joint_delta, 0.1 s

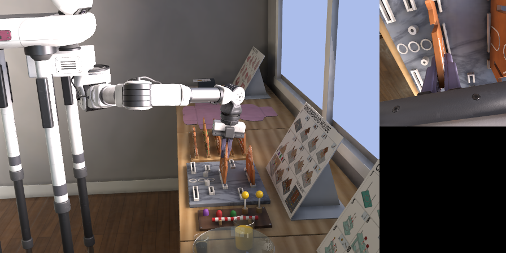R joints 62 101 -98 99 -76 87 -56, 717 -118 913, -14 0 -99, 99 2 -14, 7. Torso joints 642. Base. Camera 589 -1731 1529, 0 95 -30, 100 -1 -4

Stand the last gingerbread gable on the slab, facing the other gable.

R500499498500498498500497 B500500500
